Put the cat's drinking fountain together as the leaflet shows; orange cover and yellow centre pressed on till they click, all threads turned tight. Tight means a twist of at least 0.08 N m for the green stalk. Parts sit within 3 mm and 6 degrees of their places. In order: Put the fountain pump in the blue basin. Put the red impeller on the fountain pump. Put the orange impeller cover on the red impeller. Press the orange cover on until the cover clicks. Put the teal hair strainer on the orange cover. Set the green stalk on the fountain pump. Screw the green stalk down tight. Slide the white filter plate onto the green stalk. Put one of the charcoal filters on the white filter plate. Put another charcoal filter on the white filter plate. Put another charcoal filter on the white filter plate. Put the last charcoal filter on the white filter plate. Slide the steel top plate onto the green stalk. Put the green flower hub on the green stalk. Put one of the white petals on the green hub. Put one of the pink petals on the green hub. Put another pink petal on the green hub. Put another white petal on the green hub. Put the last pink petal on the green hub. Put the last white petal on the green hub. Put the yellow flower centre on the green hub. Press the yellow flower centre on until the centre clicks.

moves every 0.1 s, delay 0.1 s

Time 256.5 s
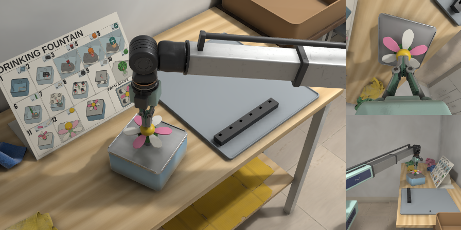C547 R485733466500600500597500477000e509679468

R521451527
R531458537500500500540
R538468545500500500540
R541476550500500500540
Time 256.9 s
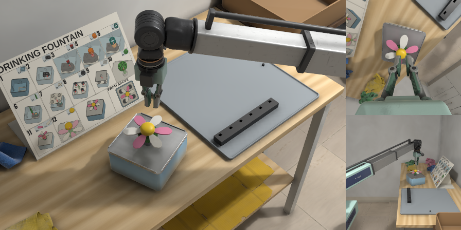C547 R490718472500600500597500477019e514666473

R542481551500500500540
R540484549500500500540
R533488540500500500540
R524491529500500500531
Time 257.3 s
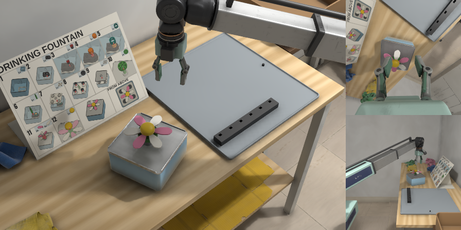C547 R502711488500600500597500477065e527660487

R514495516
hold
hold
R500500501
